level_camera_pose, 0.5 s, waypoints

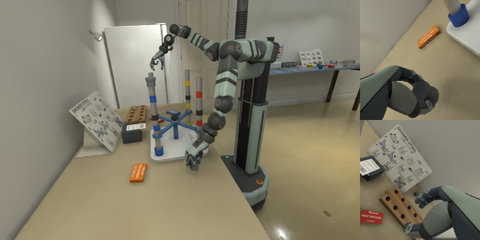R -161 142 1246, 1 100 0, -98 1 -19, 42, tips 13 12 104, 20 66 105, 5 67 105, -8 34 55. L 35 459 599, 0 100 0, 92 -1 39, 28, tips 13 -19 104, 20 -59 105, 5 -60 105, -8 -36 47. Base. Camera 521, -2 40 92, 100 5 0
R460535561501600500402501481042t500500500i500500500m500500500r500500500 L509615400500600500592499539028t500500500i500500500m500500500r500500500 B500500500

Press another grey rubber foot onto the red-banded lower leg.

L509615399500600500592499539014t501491498i499505499m500506498 B484461560
